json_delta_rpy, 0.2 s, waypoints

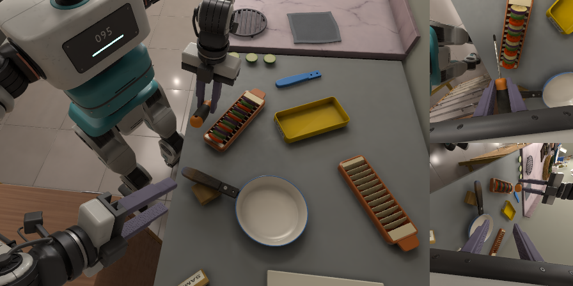R 550 -187 288, 0 82 -57, 0 57 82, 58. L 414 78 200, -5 -14 -99, 94 33 -10, 26. Base. Camera 758 -242 798, -36 35 -86, 75 66 -4

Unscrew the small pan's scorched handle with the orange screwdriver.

{"right": {"position": {"x": -0.1, "y": 0.0, "z": 0.1}, "rotation": {"roll": 0.2, "pitch": 0.0, "yaw": 0.1}}, "left": {"position": {"x": 37.9, "y": -36.1, "z": -0.2}, "rotation": {"roll": -4.6, "pitch": -2.5, "yaw": -4.8}, "grip": 0.00}, "base": {"forward": -0.2, "left": -0.1, "turn_left": 0.0}}
